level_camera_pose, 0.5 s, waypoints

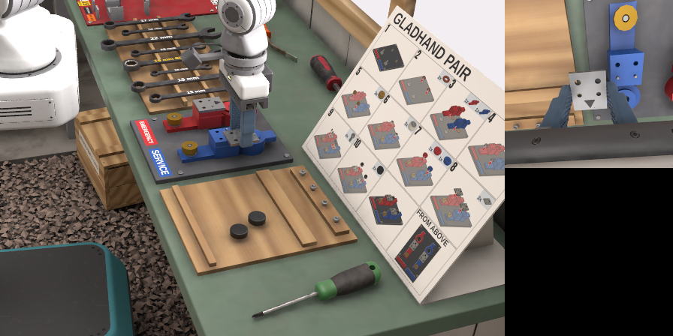R 19 692 1104, 1 100 0, -34 1 94, 41. Base. Camera 775, 3 57 82, 100 -5 0
R505673526501600500466501594041 B500500500

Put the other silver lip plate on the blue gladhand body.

R499676537501600500466500594028
